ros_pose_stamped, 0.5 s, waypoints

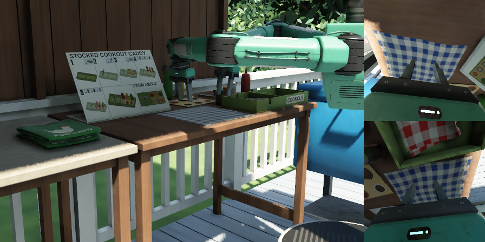R 570 -82 883, 9 15 -99, -89 46 -1, 49. L 673 125 884, -9 -16 -98, 89 -46 0, 49. Base. Camera 83 1649 1142, 36 -91 -21, -93 -37 0
right_pose: {position: {x: 0.5705, y: -0.0816, z: 0.8832}, orientation: {x: -0.518, y: 0.851, z: 0.040, w: 0.076}}
right_gripper: {position: 0.0489}
left_pose: {position: {x: 0.6734, y: 0.1253, z: 0.8838}, orientation: {x: 0.850, y: 0.518, z: -0.078, w: 0.045}}
left_gripper: {position: 0.0491}
base: {forward: 0.0000, left: 0.0000, turn_left: 0.000}

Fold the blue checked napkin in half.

right_pose: {position: {x: 0.5748, y: -0.0721, z: 0.8159}, orientation: {x: -0.522, y: 0.849, z: 0.036, w: 0.075}}
left_pose: {position: {x: 0.6781, y: 0.1313, z: 0.8138}, orientation: {x: 0.845, y: 0.528, z: -0.074, w: 0.041}}
base: {forward: 0.0000, left: -0.0001, turn_left: 0.000}
